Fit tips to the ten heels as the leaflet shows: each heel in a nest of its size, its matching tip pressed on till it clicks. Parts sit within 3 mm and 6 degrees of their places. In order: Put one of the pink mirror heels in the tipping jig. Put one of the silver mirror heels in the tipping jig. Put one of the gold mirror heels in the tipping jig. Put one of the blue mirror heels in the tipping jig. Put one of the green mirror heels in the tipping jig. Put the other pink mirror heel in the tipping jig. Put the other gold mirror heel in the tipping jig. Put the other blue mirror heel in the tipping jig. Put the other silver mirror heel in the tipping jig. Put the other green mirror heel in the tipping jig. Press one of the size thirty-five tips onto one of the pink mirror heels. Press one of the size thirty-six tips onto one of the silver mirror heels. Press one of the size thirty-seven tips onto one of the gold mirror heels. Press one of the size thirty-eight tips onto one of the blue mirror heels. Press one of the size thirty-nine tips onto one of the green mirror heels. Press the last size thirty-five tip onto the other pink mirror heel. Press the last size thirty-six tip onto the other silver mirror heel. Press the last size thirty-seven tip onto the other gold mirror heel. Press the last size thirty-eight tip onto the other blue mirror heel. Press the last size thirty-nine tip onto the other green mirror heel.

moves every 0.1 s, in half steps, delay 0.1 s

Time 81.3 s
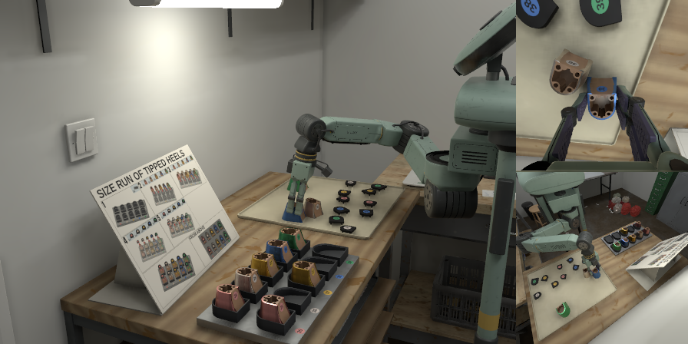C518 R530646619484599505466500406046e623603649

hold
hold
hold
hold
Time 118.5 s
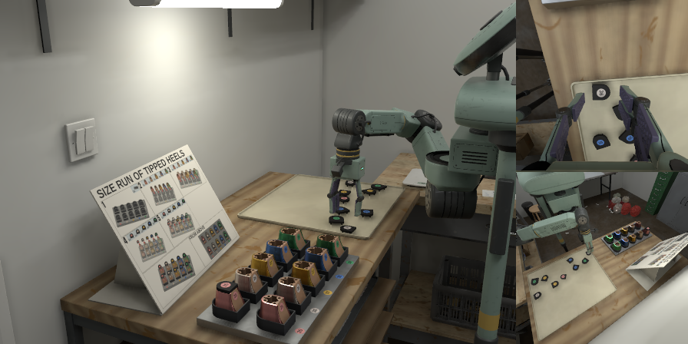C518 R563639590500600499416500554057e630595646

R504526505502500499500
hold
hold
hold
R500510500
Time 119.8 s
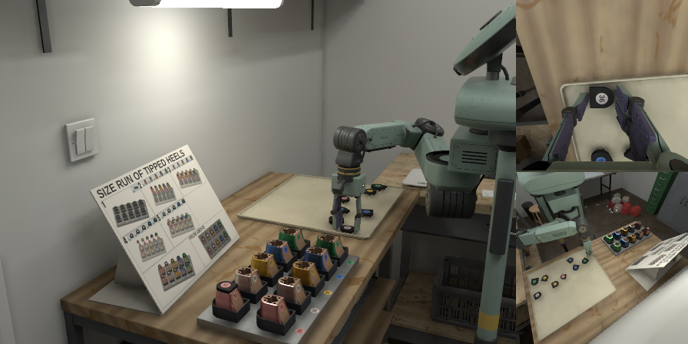C518 R564651591500600500416500554046e634602648

R500500500500500500482
hold
hold
hold
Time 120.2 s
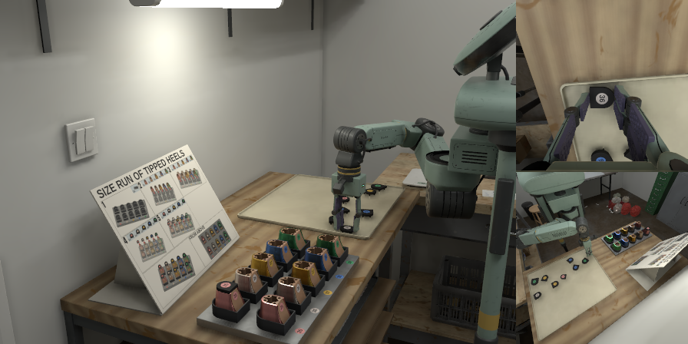C518 R564651591500600500416500554040e634602648

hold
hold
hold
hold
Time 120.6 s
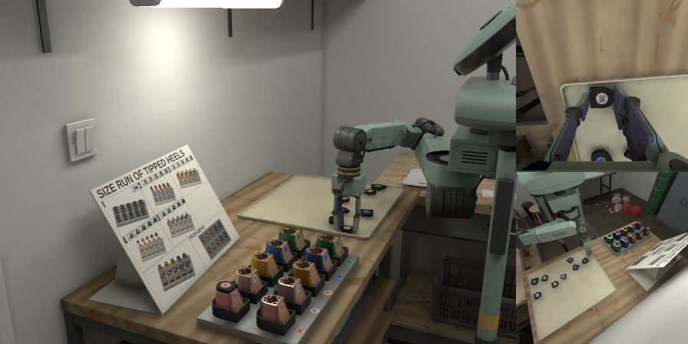C518 R564651591500600500416500554038e634602648

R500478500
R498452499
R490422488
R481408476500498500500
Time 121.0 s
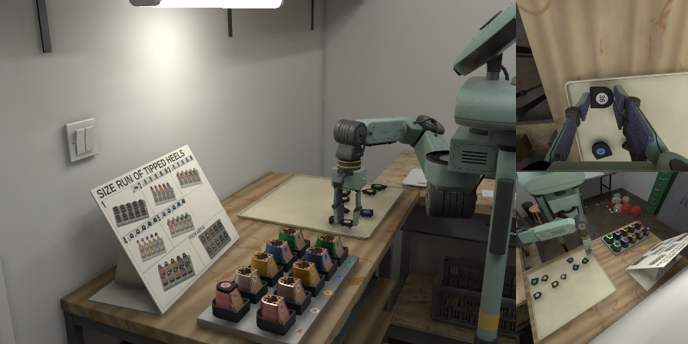C518 R564644591500600500416500554039e633599647

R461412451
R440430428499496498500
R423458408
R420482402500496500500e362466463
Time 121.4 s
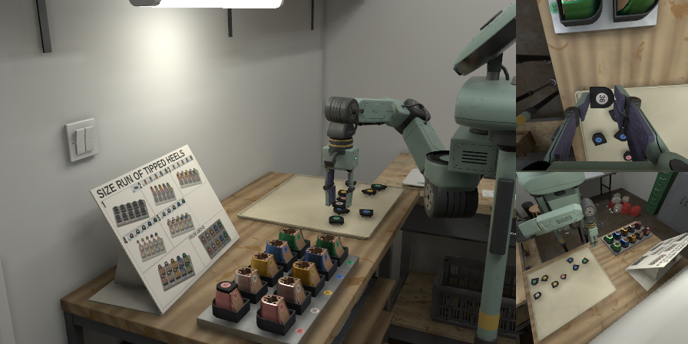C518 R554628580501600500415500553039e620586643

R418496397499496502500e349496460
R419502399e353512453
R416502397499498502500e366502439
R417502399499496502500e372514431
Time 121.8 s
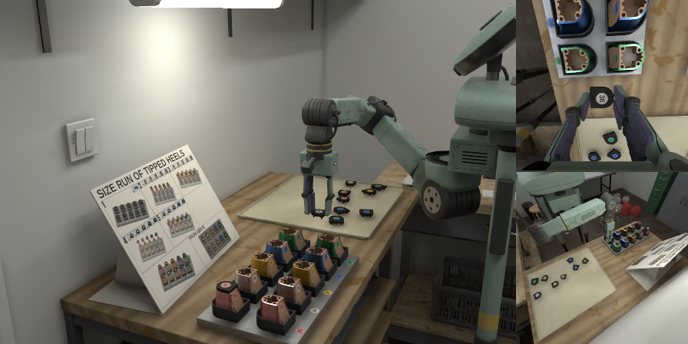C518 R537626559501600500414501551038e590582634

R416500397499496502500e380514422
R416502397499496502500e395504412
R416502395e413494407
R417502399499496502500
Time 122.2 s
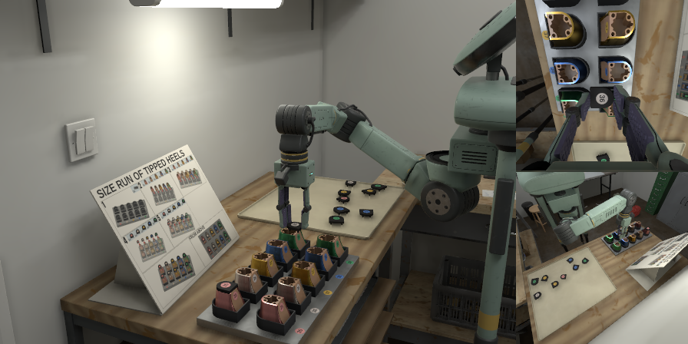C518 R520626538501600500412501548038e565583618

R418502403
R418502403501496502500
R429502414
R440502428
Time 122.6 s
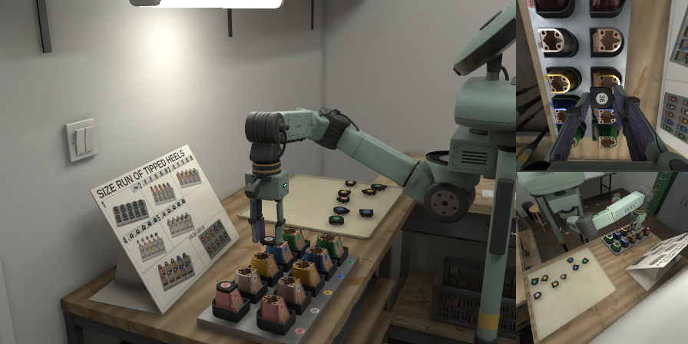C518 R504626517502600501411501546038e550582596

R454502449
R466502462
R482502482499500502500
R494502493
